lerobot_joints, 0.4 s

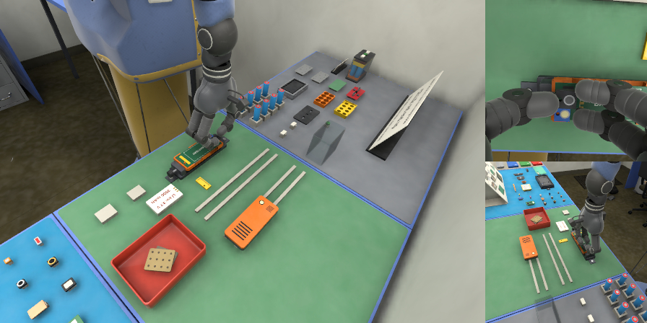R joints 121 31 -120 139 -64 8 -86, 506 -120 853, 1 -2 -100, 16 -99 2, 13, tips 0 -18 159, 15 17 160, -15 18 160. Torso joints 558. Camera 908 -416 1325, -47 47 -75, 64 76 8
{"j1.pos": 120.8, "j2.pos": 30.7, "j3.pos": -119.8, "j4.pos": 138.9, "j5.pos": -63.6, "j6.pos": 7.5, "j7.pos": -85.9, "grip.pos": 9, "thumb_x.pos": 0.0, "thumb_y.pos": -18.3, "thumb_z.pos": 158.8, "index_x.pos": 15.2, "index_y.pos": 17.5, "index_z.pos": 160.1, "middle_x.pos": -15.2, "middle_y.pos": 17.5, "middle_z.pos": 159.9, "t1.pos": 558.3}

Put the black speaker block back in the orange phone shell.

{"j1.pos": 120.4, "j2.pos": 30.4, "j3.pos": -120.3, "j4.pos": 138.9, "j5.pos": -63.2, "j6.pos": 7.0, "j7.pos": -85.8, "grip.pos": 0, "thumb_x.pos": 0.0, "thumb_y.pos": -6.8, "thumb_z.pos": 152.2, "index_x.pos": 15.2, "index_y.pos": 8.0, "index_z.pos": 155.5, "middle_x.pos": -15.2, "middle_y.pos": 8.5, "middle_z.pos": 155.5, "t1.pos": 558.6}
